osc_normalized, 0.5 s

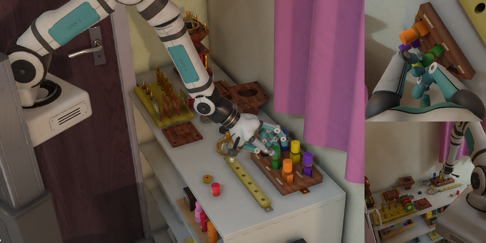R 512 -473 87, 42 -61 -67, 66 71 -23, 20, tips 0 -16 147, -22 7 87, -9 -14 111, -12 17 149, -39 -13 146. Base. Camera -594 -1286 1115, 57 61 -55, 69 -72 -8

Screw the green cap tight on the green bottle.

[0.018, 0.013, 0.002, -0.006, -0.010, -0.653, 0.93, 0.000, 0.000, 0.000, 0.000, 0.000, 0.000, 0.000, 0.000, 0.000, 0.000, 0.000, 0.000, 0.000, 0.000, 0.000, 0.000, 0.000, 0.000]
